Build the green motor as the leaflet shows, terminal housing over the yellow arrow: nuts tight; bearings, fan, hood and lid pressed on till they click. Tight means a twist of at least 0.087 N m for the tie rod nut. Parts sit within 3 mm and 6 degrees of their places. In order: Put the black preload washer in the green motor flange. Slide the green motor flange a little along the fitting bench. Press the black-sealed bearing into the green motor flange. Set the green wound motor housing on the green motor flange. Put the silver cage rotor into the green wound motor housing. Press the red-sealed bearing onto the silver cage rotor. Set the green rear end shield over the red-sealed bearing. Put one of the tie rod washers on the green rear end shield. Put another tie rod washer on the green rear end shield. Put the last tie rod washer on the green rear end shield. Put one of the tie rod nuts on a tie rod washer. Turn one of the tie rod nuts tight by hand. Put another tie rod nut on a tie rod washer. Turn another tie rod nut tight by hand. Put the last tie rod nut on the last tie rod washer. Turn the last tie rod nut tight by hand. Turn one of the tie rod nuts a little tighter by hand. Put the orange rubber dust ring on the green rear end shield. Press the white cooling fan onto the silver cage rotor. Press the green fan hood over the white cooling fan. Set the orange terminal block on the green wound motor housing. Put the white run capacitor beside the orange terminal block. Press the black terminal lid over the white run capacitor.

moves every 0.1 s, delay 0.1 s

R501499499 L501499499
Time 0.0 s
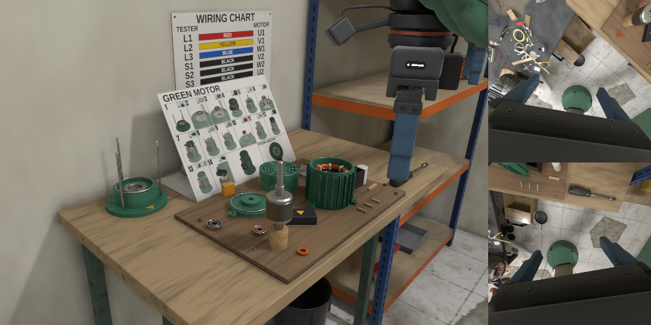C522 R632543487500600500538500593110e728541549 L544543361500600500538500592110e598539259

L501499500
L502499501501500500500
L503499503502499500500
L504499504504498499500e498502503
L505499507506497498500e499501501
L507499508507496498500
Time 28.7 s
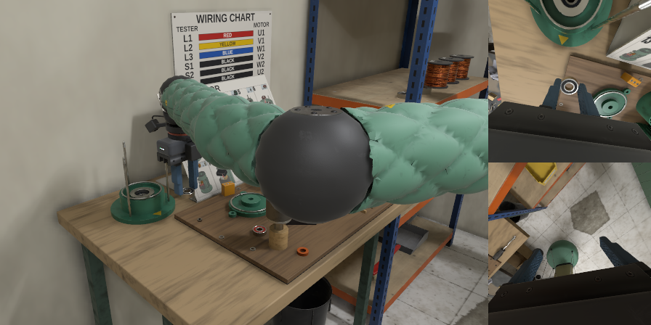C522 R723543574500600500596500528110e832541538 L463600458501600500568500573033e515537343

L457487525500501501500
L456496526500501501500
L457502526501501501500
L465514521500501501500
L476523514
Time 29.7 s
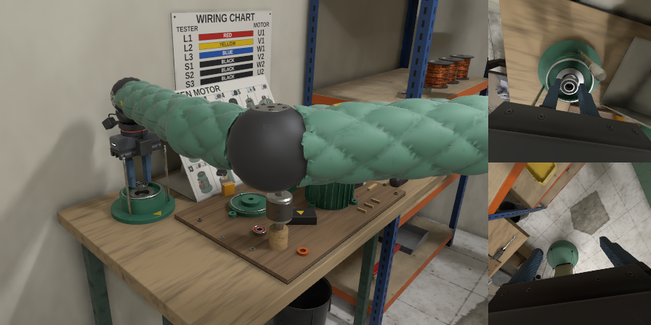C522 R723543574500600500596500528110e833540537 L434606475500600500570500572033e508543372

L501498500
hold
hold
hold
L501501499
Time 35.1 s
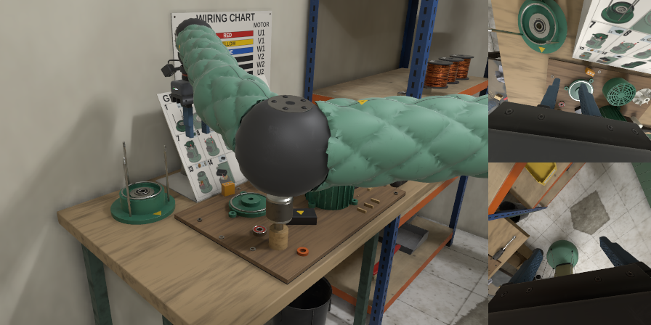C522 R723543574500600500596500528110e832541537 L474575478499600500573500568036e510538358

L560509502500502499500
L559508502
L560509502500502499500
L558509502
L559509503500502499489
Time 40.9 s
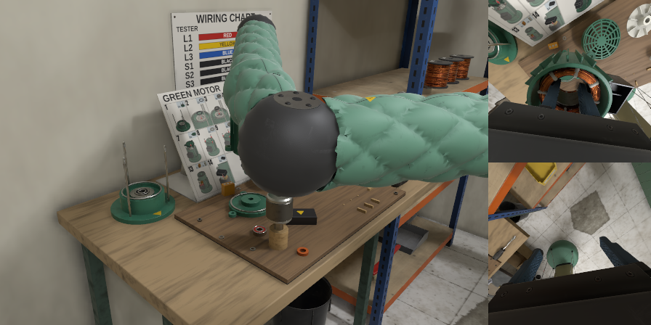C522 R723543574500600500596500528110e833540537 L502571479500600500600500503034e512536354

L446470497501518500500
L445471496501519499500
L446474497501519499500
L445481496500519500500
L445486497500519500500
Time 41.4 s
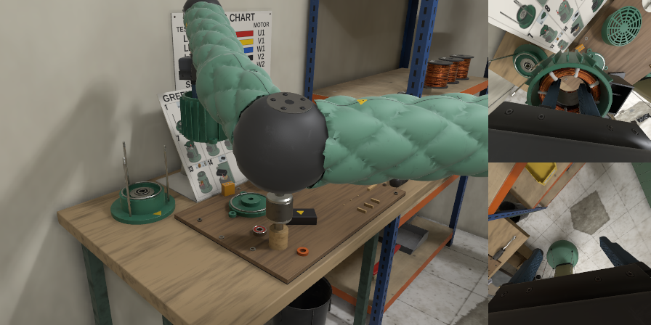C522 R723543574500600500596500528110e833541537 L474562477501600500595499470034e510537360

L446490497501519500500e494506531
L446492497501519500500
L448495496501518500500
L452500496500517500500
L465505497500512500500
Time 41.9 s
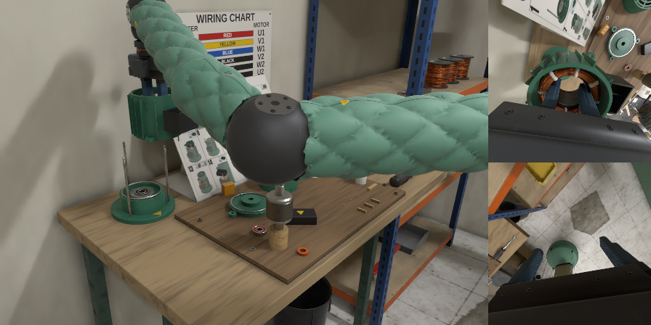C522 R723543574500600500596500528110e833540537 L445561476501600500579499439034e508540371

L481508499500506500500e497503519
L494503499500502500500
hold
L503489499500500500500
hold
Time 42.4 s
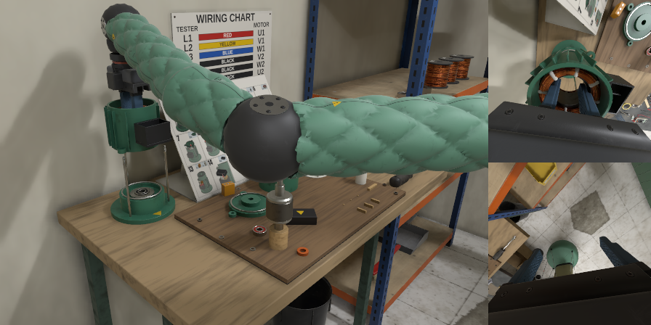C522 R723543574500600500596500528110e833540537 L434567475501600500571499429034e507541376

hold
L501492499
hold
hold
hold
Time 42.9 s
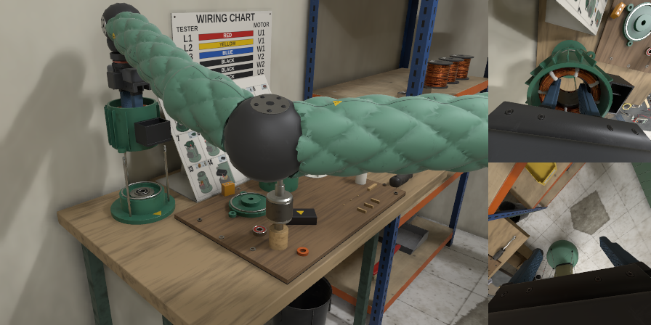C522 R723543574500600500596500528110e833540537 L434567475501600500571499429034e507541376

hold
hold
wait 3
L503494499
L504497498499501500500
L503499498
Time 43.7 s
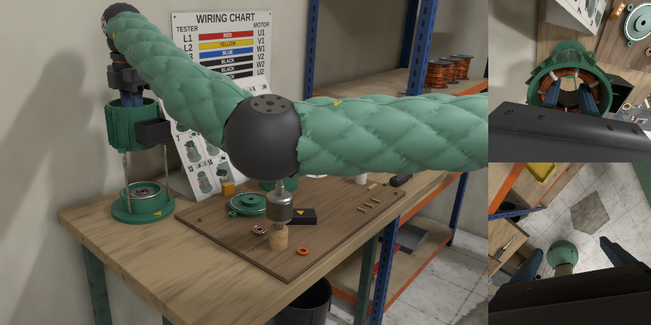C522 R723543574500600500596500528110e833540537 L434567475501600500571499429034e507541375

L502499498
L502499499
L502499499
hold
L502493498
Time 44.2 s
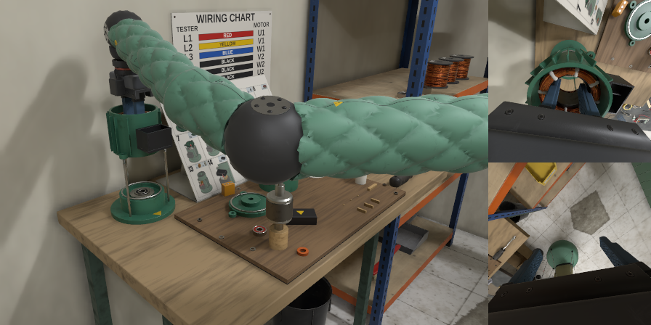C522 R723543574500600500596500528110e833540537 L434571475500600499570499429034e507541374

hold
hold
hold
L502503499
L502516499
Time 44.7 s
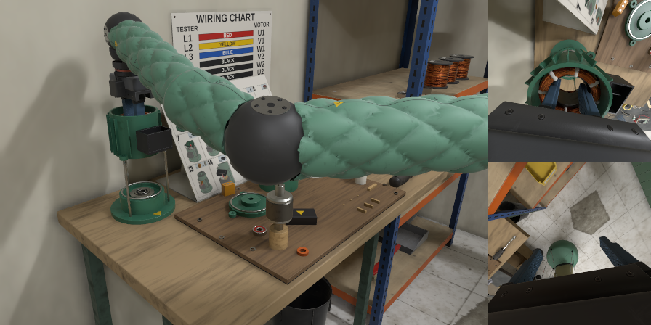C522 R723543574500600500596500528110e833540537 L434572475500600499570499429034e508541374

L501530499
L501536499
L502536499
L502530499
L502519498
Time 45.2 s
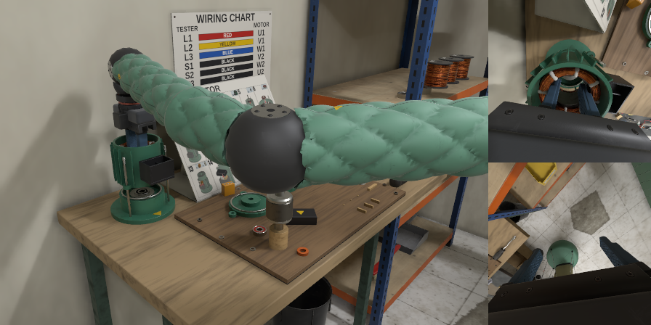C522 R723543574500600500596500528110e833540537 L434592475500600500570499429034e508543372

L502510498
L502504498
L502502499
L502500499
hold
